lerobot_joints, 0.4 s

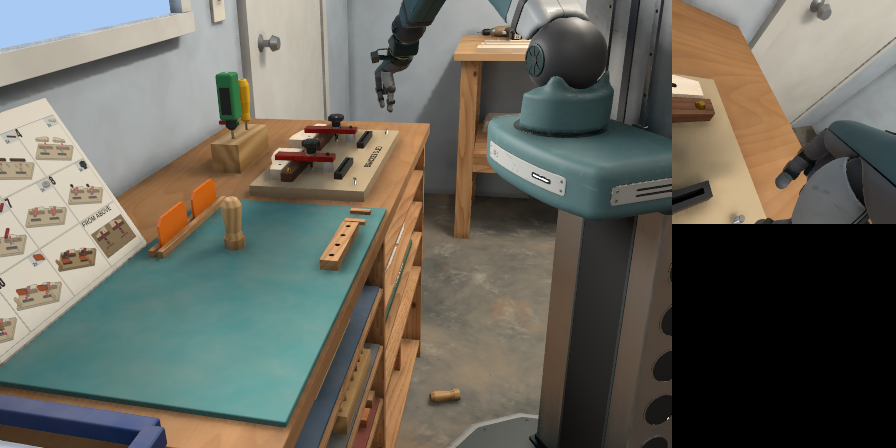R joints 89 54 72 16 -1, 95 -728 903, -2 -1 -100, 3 -100 1, 22, tips 16 21 124, 17 71 125, 6 45 69. Torso joints 638. Base. Camera 671 857 1284, -24 -89 -39, -96 27 -3
{"j1.pos": 89.1, "j2.pos": 54.1, "j3.pos": 71.8, "j4.pos": 16.2, "j5.pos": -1.1, "grip.pos": 23, "thumb_x.pos": 16.2, "thumb_y.pos": 20.9, "thumb_z.pos": 123.6, "index_x.pos": 16.5, "index_y.pos": 70.7, "index_z.pos": 125.1, "middle_x.pos": 6.5, "middle_y.pos": 44.7, "middle_z.pos": 68.8, "t1.pos": 637.5, "forward.pos": 0.0, "left.pos": 0.0, "turn_left.pos": 0.0}

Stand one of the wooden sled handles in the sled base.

{"j1.pos": 89.0, "j2.pos": 54.1, "j3.pos": 71.8, "j4.pos": 16.2, "j5.pos": -1.0, "grip.pos": 6, "thumb_x.pos": 1.6, "thumb_y.pos": 34.1, "thumb_z.pos": 123.6, "index_x.pos": 30.9, "index_y.pos": 56.9, "index_z.pos": 124.3, "middle_x.pos": 6.5, "middle_y.pos": 44.6, "middle_z.pos": 68.4, "t1.pos": 637.5, "forward.pos": 0.0, "left.pos": 0.1, "turn_left.pos": 0.0}
